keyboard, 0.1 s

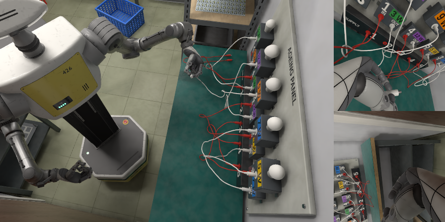R -406 1001 204, 77 -31 55, 58 70 -42, 10, tips 17 32 122, 18 70 123, 7 47 80, -11 43 71. L 103 835 606, -30 30 -91, -85 -52 10, 1, tips 18 -37 122, 19 -60 124, 7 -49 68, -11 -46 60. Base. Camera 1868, -2 90 45, 100 2 0

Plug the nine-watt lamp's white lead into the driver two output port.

L> d8 r3 w20 q3 j3 x1 thumb 0 2 1 index 0 -2 2
